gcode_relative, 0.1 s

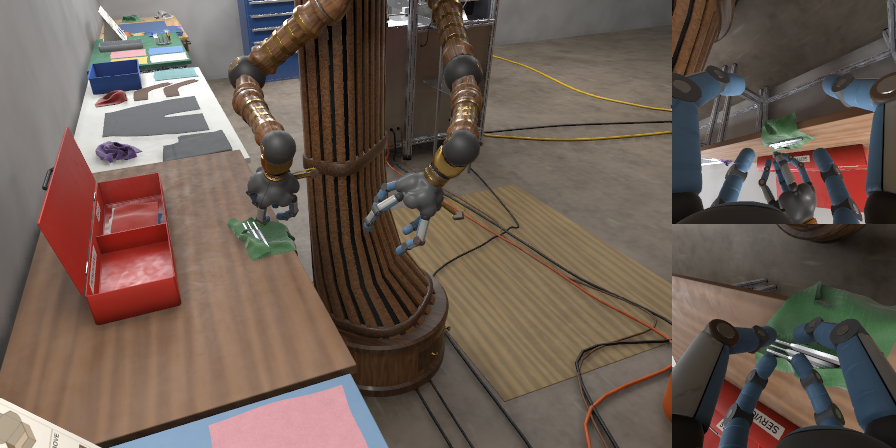R -96 -519 929, -40 34 -85, 1 -93 -37, 31, tips 0 -25 179, 28 0 179, 0 26 179, -26 0 179. L 241 -474 932, -56 -12 -82, 71 -57 -40, 119, tips 0 70 179, 70 0 179, 0 -69 179, -69 0 179. Base. Camera 654 -1505 1599, -42 75 -51, 88 47 -3

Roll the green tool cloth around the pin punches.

T1 G91 G1 X-0.4 Y0.7 Z-5.9 A-0.1 B0.0 C-0.2 S21.5
T1 M100 (thumb) 0.0 1.4 0.0
T1 M100 (index) -1.5 0.0 0.1
T1 M100 (middle) 0.0 -2.7 0.0
T1 M100 (ring) 2.7 0.0 0.0
T2 G91 G1 X0.0 Y0.0 Z0.0 A0.0 B0.0 C0.0 S119.5
